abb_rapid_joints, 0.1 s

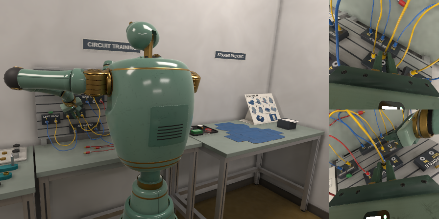R joints 115 -2 -100 94 -129 75 -89, 478 151 319, 52 33 -79, 0 92 38, 12. L joints 102 66 -112 118 -125 45 -123, 509 243 188, 50 -35 -79, 1 92 -39, 12. Torso joints 353. Base. Camera -888 473 523, 84 -51 -20, -51 -86 5
T_ROB_R: MoveAbsJ [115.2,-1.9,-99.6,94.3,-129.5,74.7,-89.4], vmax, fine, tool0;
T_ROB_R: g_MoveTo 11.8;
T_ROB_L: MoveAbsJ [101.5,65.8,-111.9,117.7,-125.5,45.2,-123.4], vmax, fine, tool0;
T_ROB_L: g_MoveTo 11.8;
Set_torso [353.0];
Set_base [0.0,0.0,0.0];

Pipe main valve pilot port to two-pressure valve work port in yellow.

T_ROB_R: MoveAbsJ [114.5,-1.6,-99.8,93.6,-129.7,73.8,-89.8], vmax, fine, tool0;
T_ROB_R: g_MoveTo 0.0;
T_ROB_L: MoveAbsJ [101.1,65.3,-111.9,116.9,-125.2,44.8,-123.4], vmax, fine, tool0;
T_ROB_L: g_MoveTo 0.0;
Set_base [0.0,0.1,0.0];
